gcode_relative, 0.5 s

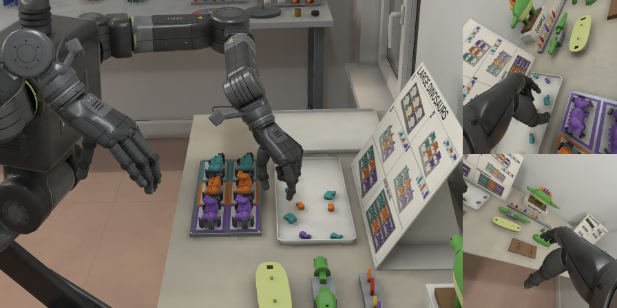R 357 -398 312, 0 0 -100, 100 0 0, 96, tips 15 -12 123, 21 106 124, 4 106 125, -13 107 122, -28 104 102. L 522 3 76, -1 -1 -100, -87 50 0, 32, tips 15 -14 124, 15 -79 125, 6 -44 74, -9 -40 66, -21 -39 60. Base. Camera 779 -1266 827, -24 86 -46, 97 25 -4

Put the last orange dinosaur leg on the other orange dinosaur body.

T1 G91 G1 X0.7 Y-0.1 Z-0.3
T2 G91 G1 X19.9 Y1.4 Z-30.3 A0.4 B-0.2 C-3.9 S32.0
